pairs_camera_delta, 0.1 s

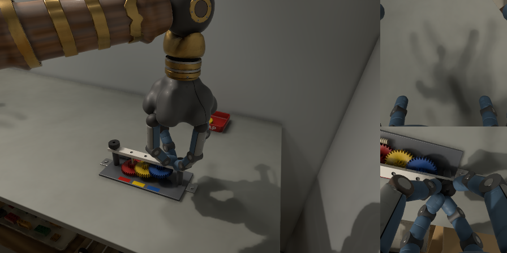R -26 70 474, -8 87 49, 63 42 -65, 8, tips 0 -17 179, 27 5 181, -6 10 174, -8 -3 171. L -710 -150 658, 59 81 4, -19 19 -96, 195, tips 0 110 179, 110 0 179, 0 -110 179, -110 0 179. Base. Camera 374, 6 -86 -50

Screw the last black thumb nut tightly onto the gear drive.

R: position x=+5 y=-2 z=+5 rotation rx=-0.8 ry=+21.9 rz=+11.6 grip=-8 thumb thumb_x=+0 thumb_y=+20 thumb_z=-12 index index_x=-35 index_y=-5 index_z=-20 middle middle_x=+7 middle_y=-19 middle_z=-13 ring ring_x=+14 ring_y=+3 ring_z=-9 | L: position x=+1 y=+0 z=+0 rotation rx=+0.1 ry=+0.0 rz=+0.0 | base forward=+0 left=+0 turn_left=+0.0
